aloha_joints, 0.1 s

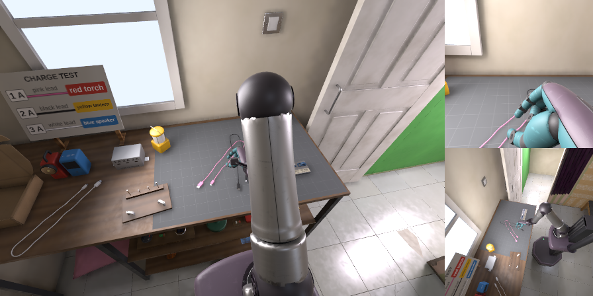R joints 5 42 -15 128 -31 -57 58, 535 -34 134, 44 47 -77, 88 -42 24, 9, tips 15 30 124, 15 65 125, 6 43 74, -10 40 66, -22 39 59. Torso joints 699. Base. Camera 19 133 803, 65 -18 -74, -26 -97 0
[0.081, 0.725, -0.265, 2.237, -0.547, -0.990, 1.016, 0.10, 0.015, 0.030, 0.124, 0.015, 0.065, 0.125, 0.006, 0.043, 0.074, -0.010, 0.040, 0.066, -0.022, 0.039, 0.059, 0.699, 0.000, 0.000, 0.000]

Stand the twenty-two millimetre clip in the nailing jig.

[-0.111, 0.712, -0.191, 2.317, -0.195, -0.993, 0.953, 0.10, 0.015, 0.030, 0.124, 0.015, 0.065, 0.125, 0.006, 0.044, 0.073, -0.010, 0.040, 0.065, -0.021, 0.038, 0.058, 0.698, 0.000, 0.000, 0.000]
